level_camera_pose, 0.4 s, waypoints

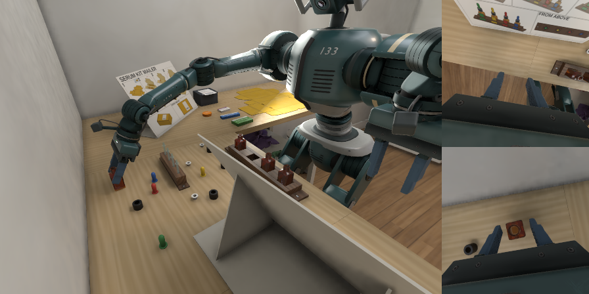R -347 402 563, -43 86 -27, -54 -1 84, 58. L 294 260 326, -1 100 -1, -49 0 87, 47. Base. Camera 454, -2 49 87, 100 4 0
R413601391457586473446499584058 L574565331499600499451500587047 B500500500

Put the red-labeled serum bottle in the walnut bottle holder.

R413603391457586473446499584058
